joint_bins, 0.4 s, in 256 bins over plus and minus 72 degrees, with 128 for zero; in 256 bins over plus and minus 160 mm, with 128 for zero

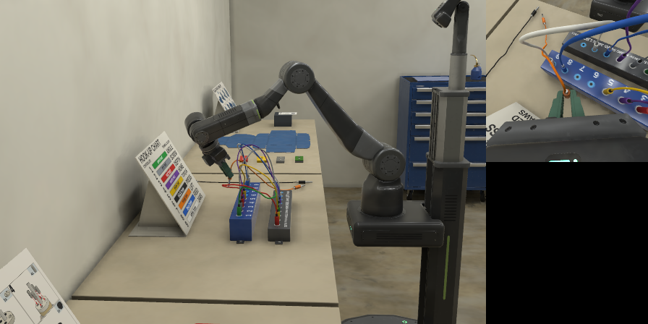R joints -13 52 58 -14 99 162, 603 8 944, -41 -34 -84, -56 83 -6, 13. Torso joints 406. Base. Camera 380 1945 1487, 8 -96 -25, -100 -8 -2

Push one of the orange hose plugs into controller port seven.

127 125 141 128 128 128 0 128 128 128 128
